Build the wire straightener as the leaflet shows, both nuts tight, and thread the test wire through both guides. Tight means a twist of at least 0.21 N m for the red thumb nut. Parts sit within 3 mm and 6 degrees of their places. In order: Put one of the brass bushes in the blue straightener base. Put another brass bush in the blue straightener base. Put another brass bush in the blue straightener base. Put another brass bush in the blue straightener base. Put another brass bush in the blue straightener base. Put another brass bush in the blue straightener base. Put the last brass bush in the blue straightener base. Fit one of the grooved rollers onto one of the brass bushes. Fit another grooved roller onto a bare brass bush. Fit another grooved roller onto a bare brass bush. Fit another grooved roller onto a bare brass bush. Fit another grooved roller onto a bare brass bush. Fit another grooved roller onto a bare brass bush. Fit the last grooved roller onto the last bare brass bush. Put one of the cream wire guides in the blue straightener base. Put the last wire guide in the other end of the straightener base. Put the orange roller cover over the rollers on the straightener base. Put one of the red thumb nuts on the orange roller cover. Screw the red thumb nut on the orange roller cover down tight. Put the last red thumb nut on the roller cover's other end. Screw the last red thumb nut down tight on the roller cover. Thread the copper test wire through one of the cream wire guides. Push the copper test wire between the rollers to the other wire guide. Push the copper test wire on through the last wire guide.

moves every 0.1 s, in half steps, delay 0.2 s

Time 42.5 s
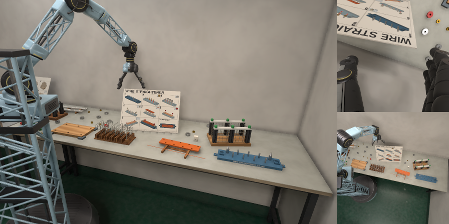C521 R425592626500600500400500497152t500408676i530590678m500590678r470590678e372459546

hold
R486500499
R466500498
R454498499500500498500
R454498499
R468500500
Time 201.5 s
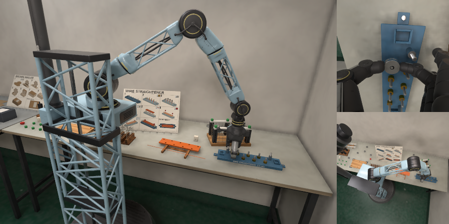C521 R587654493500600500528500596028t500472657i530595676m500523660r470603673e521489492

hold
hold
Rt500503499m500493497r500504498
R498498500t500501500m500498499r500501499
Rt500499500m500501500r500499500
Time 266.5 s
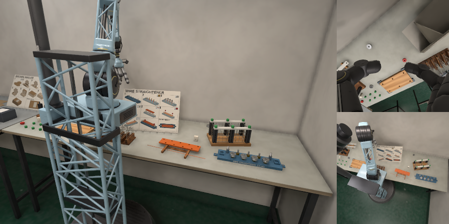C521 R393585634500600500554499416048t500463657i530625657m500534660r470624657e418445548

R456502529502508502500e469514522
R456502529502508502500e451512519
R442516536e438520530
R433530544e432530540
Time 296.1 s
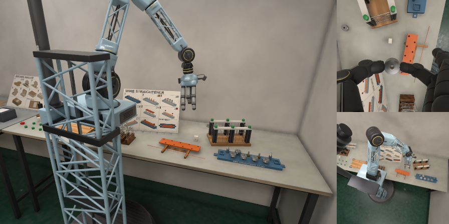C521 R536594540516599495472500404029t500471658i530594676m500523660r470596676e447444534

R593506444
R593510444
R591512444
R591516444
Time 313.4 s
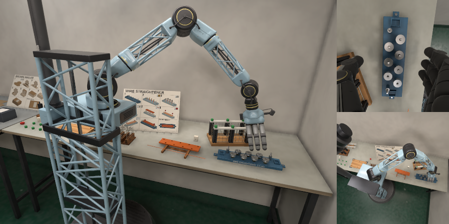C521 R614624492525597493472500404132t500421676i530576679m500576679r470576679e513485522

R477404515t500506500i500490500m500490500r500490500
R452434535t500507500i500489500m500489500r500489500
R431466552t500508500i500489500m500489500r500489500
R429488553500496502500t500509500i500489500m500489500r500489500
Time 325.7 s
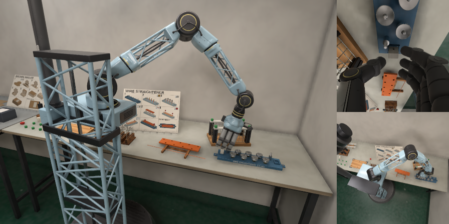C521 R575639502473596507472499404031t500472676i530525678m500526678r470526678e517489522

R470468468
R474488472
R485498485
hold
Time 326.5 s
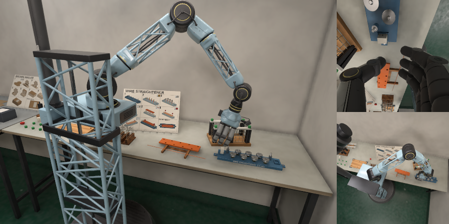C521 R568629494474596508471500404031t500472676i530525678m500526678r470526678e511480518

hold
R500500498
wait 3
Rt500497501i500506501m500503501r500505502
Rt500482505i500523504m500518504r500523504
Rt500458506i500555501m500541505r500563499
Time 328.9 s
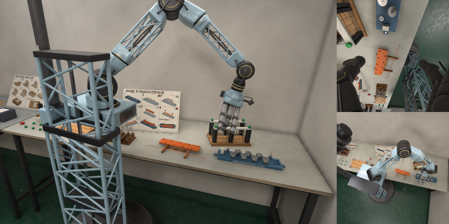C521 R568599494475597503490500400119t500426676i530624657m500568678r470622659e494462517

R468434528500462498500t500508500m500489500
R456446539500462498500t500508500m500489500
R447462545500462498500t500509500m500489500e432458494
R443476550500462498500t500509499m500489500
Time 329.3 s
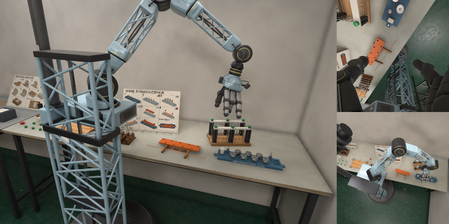C521 R563583498478597496519500402097t500434676i530624657m500555678r470622659e480453517

R439484550500462498500t500509499m500489500
R437492550500462500500t500509500m500488500
R439498550500464500500t500509500m500488500
R439500550502464500500t500510500m500489500
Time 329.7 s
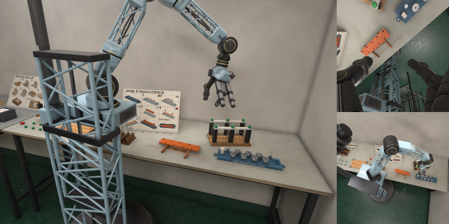C521 R550578509482598490547500412074t500444675i530624657m500541678r470622659e465445516

R439498550502462498500t500511500m500496500
R439498550502462498500t500512500m500497500
R439500550502462500500t500512500m500498500
R441500548502464500500t500512500
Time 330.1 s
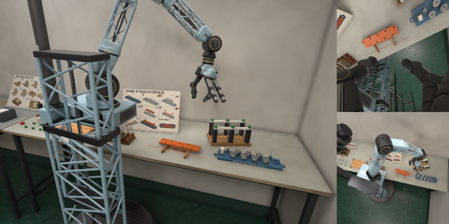C521 R537578520487598486570499429052t500455676i530624657m500530678r470622659e453440514

R441500548504464500500t500501500m500496500r500502498
R441498548504462500500t500505499i500497502m500489498r500499500
R441498548502462500500t500502500i500500499m500501500r500503497
R441500548502464500500i500501499m500501500r500504496
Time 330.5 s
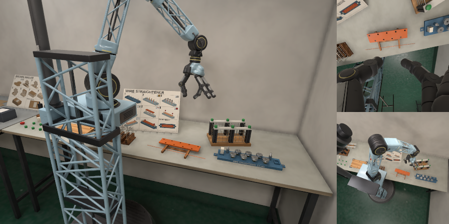C521 R524578530492599485588500452039t500465676i530624657m500527678r470622660e443437511

R441500546504462500500t500503500m500506501r500505496
R443500546504462500500r500505496
R443500546504464500500t500502500
R443500548504464502500
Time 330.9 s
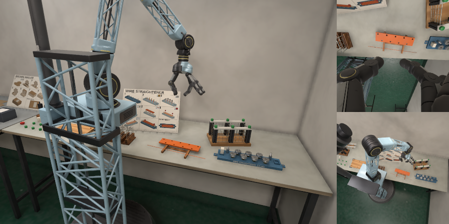C521 R511578540497599485598499479036t500468676i530625657m500527678r470621661e435435507

R443500546502462502500
R443498544502462502500
R443500544504462502500
R445500544504464502500
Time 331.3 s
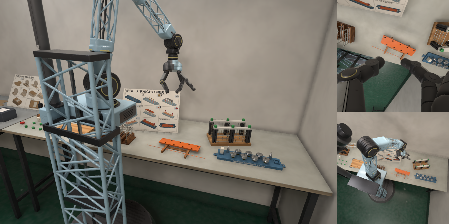C521 R499578550501599487600500508036t500469675i530625657m500529678r470625657e429433505

R443500544504464502500
R443500544504462502500
R443498542504462502500
R443500542502462502500
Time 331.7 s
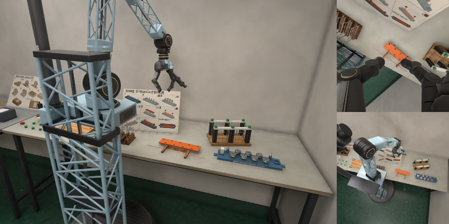C521 R488578559504599489594500533036t500469675i530625657m500529678r470625657e426433503

R456500533502472502500
R481500515502488502500
hold
R502500500
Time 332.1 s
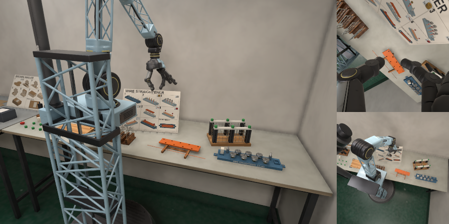C521 R476578568506600492582499557036t500469675i530625657m500529678r470625657e422433501

hold
hold
R475500516500484502500
R452500533502468502500
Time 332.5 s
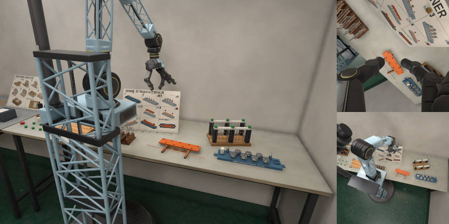C521 R476578568505600493582500557036t500469675i530625657m500529678r470625657e422433501

R441500542502462502500
R440498538502462502500
R442500536502462502500
R440500534502462504500
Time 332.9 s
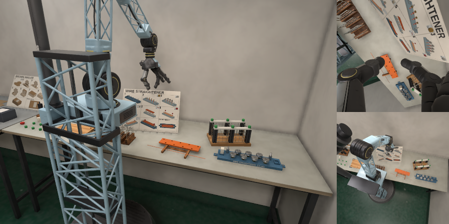C521 R467578574506600495569500572036t500469675i530625657m500529678r470625657e421433502

R438500532502462504500
R436500528502462504500
R435498522502462504500
R433498518502462504500
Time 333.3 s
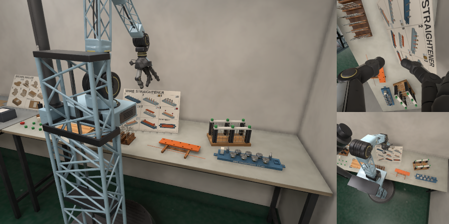C521 R452578582505600498542500591036t500469675i530625657m500529678r470625657e419433502

R433500514500464504500
R433502510500464504500
R433502510500462504500
R433500510500462504500
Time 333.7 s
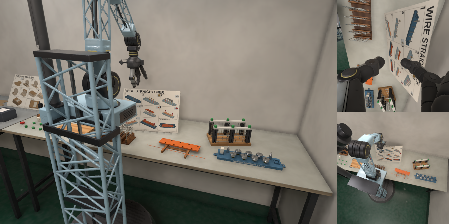C521 R438578586504600499515500599036t500469675i530625657m500529678r470625657e417432501

R433500510500462506500
R433500510500462506500
R432500508498462504500
R432500508498464504500
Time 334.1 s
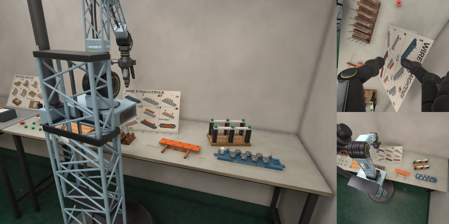C521 R423578588501600500485500599036t500469675i530625657m500529678r470625657e416432501

R431500510500464504500
R433498510500462504500
R432498508498462504500
R432500508498464504500
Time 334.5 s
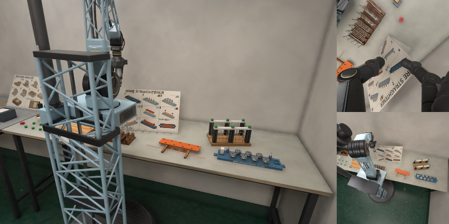C521 R408578590499600500458500591036t500469675i530625657m500529678r470625657e415433504

R432502508498464504500
R430500508498462504500
R430500506498462502500
R430500506498462502500
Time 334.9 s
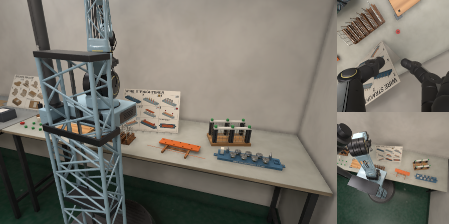C521 R393578592498600498434500575036t500469675i530625657m500529678r470625657e414433509

R432500508498462504500
R432500508496462504500
R430500508496464502500
R430500506498464502500
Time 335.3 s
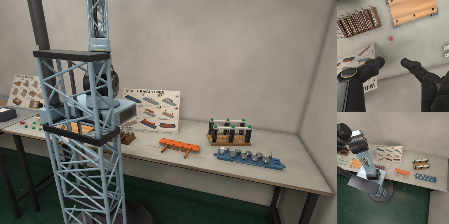C521 R377578593497600495415500552036t500469675i530625657m500529678r470625657e413434516

R430500506498462502500
R430500506498462502500
R430500506498462502500
R430500506498464502500
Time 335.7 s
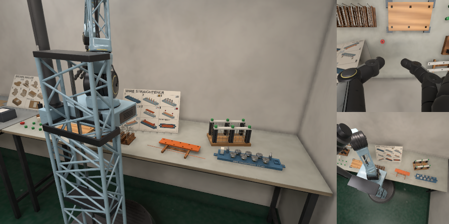C521 R362578595498600492403501526036t500469675i530625657m500529678r470625657e411437525

R430500506496464500500
R430500508496462500500
R428500507498462500500e487522553
R434500504498466500500e485522549
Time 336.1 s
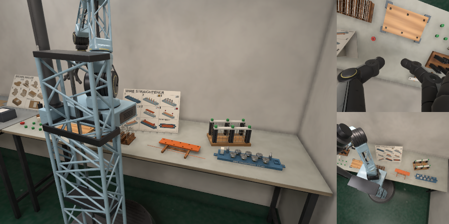C521 R347578596501599489400501497036t500469675i530625657m500529678r470625657e408440536

R460500503498480502500
R486500501500494502500
hold
hold
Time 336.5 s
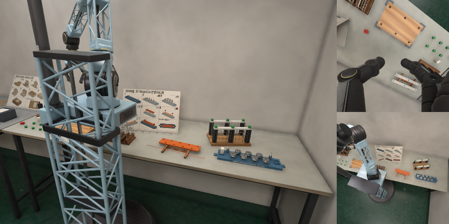C521 R336578597503599488403500477036t500469675i530625657m500529678r470625657e405443543

R500500502500500500500
R500500500
R484500501500492500500
R454500503498476500500
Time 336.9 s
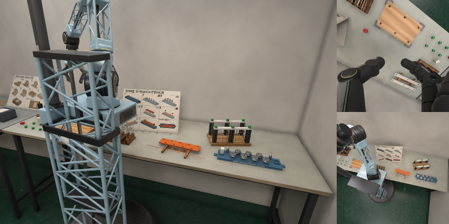C521 R336578597503599489403500477036t500469675i530625657m500529678r470625657e405443543

R432502506498464498500
R426500509498462498500
R428500507498462498500
R428500507498462500500
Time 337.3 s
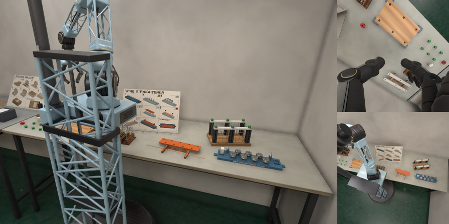C521 R325578598506599488409500458036t500469675i530625657m500529678r470625657e400448551

R426500507498462500500
R426500505498464498500
R426500505498464498500
R426502507500462498500
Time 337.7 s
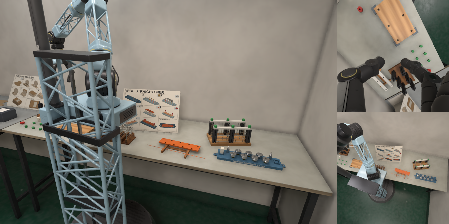C521 R309578600510599488425500434036t500469675i530625657m500529678r470625657e391456561

R426502507500462498500
R426500505500462498500
R426500505500462498500
R426500505500462498500
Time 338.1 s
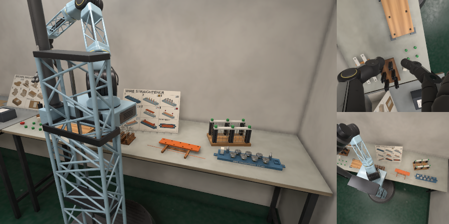C521 R293578601515598490447500415036t500469675i530625657m500529678r470625657e380465569

R424500505500464498500
R424502505500464498500
R424506505500462498500
R424510507502462498500
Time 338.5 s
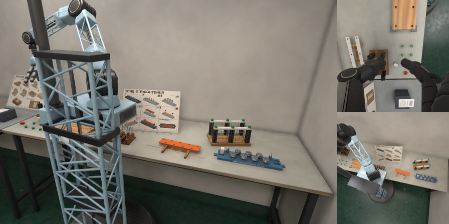C521 R279578603519598494470500405036t500469675i530625657m500529678r470625657e370473572

R426520507502462498500
R430530504502462498500
R438544504502462498500
R450556503502462500500
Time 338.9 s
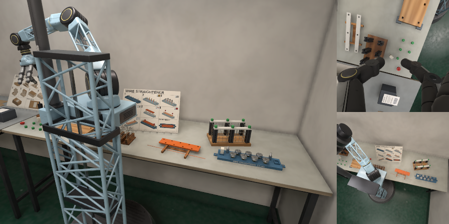C521 R260581604522597500502499400036t500469675i530625657m500529678r470625657e351488574

R468568502504462500500
R486576501504462500500
R498582498502462498500
R500582498502462498500
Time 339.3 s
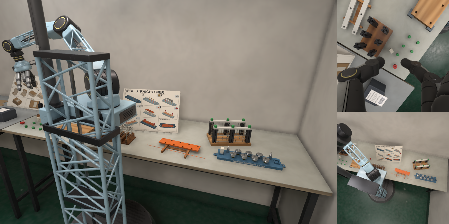C521 R251592605523597506527499404036t500469675i530625657m500529678r470625657e344496574

R502584498502462500500
R502582498504462500500e497528516
R502584498502464500500
R500586498502466500500
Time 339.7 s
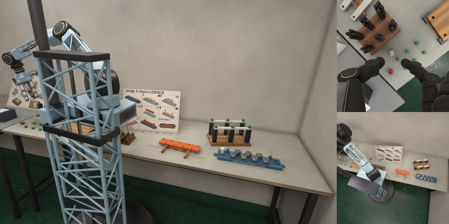C521 R250612605522597515557500418036t500469675i530625657m500529678r470625657e342504578

R502590500502474500500
R502596498502488500500
R500590498
R500568500
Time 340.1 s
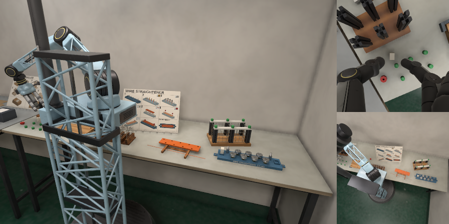C521 R250632605519596520574500432036t500469675i530625657m500529678r470625657e339513580

R502538502
R502516500
hold
hold
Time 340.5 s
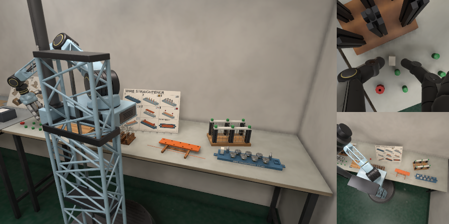C521 R250645605519596520574500432036t500469675i530625657m500529678r470625657e336519581

hold
hold
R500514500t500501500m500499500
R500530498500498500500t500504500m500495500
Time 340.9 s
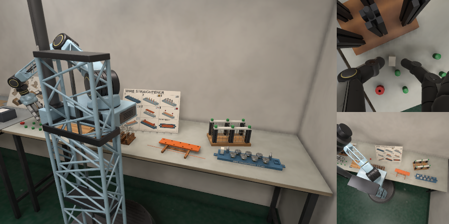C521 R250645605519596521574500432036t500469675i530625657m500529678r470625657e336519581

R500534498
R500524498t500504500m500495500
R500512498t500504500m500495500
Rt500504500m500495500
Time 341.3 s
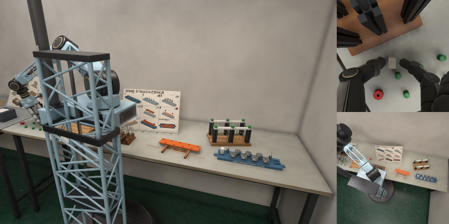C521 R250651605519596521574500433029t500473675i530625657m500524678r470625657e335522581

Rt500504500m500495500
Rt500504500m500495500
Rt500504500m500495500
Rt500504500m500495500
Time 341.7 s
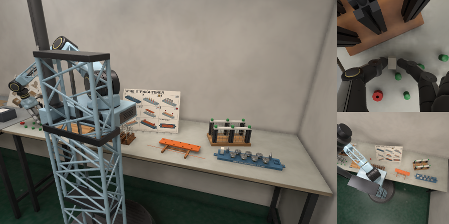C521 R250652605519596521574500433017t500477675i530625657m500518678r470625657e334523581

Rt500502499m500496498r500499500
Rt500507497i500494505m500488494r500496503
Rt500512495i500493506m500480491r500493506
R500496500t500513495i500492506m500480491r500492506
R500474500t500513495i500492506r500492506e512488505
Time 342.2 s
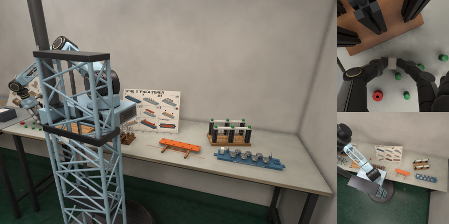C521 R250652605519596521574500433013t500479675i530622660m500516677r470622659e334523581

R500456500i500492506r500492506
R502466500i500492505r500492505
R502488500i500492505r500492505
Ri500492505r500492505
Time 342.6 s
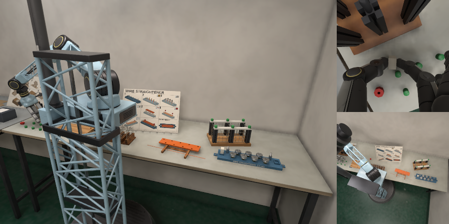C521 R250646605518596521574500433012t500480675i530612667m500515677r470612667e336519581

Ri500492505r500492505
Ri500492504r500492504
Ri500494503r500493504
R500476500i500495502r500494503
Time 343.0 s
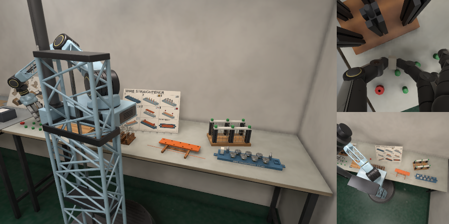C521 R250645605519596521574500433012t500480675i530602673m500515677r470602673e336519581

R500432500
R502398498500508500500
R506390498498520500500
R518398499498530500500
